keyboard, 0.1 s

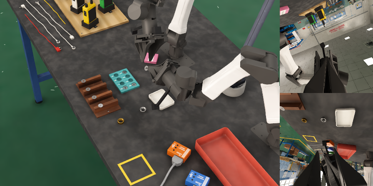R 34 1172 1329, 11 75 -65, 81 31 49, 34. L 47 1180 1280, -47 -6 88, -71 -57 -42, 0. Camera 2207, 1 71 70, 100 -1 0

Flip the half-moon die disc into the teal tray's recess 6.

R> d5 f1 w1 k1 e3 x1 L> d1 r6 i6 e1 l9
